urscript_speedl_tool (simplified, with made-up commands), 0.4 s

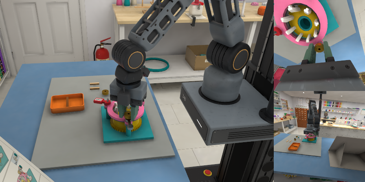R -13 463 640, 1 100 1, 95 -1 -32, 26. Base. Camera 573, 1 52 86, 100 -3 0

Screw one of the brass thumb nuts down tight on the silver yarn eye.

speedl(in_tool([0.002, -0.002, 0.001, -0.01, -0.01, 0.89]), a=5)
rq_move(143)
set_base([0.000, 0.000, 0.000])
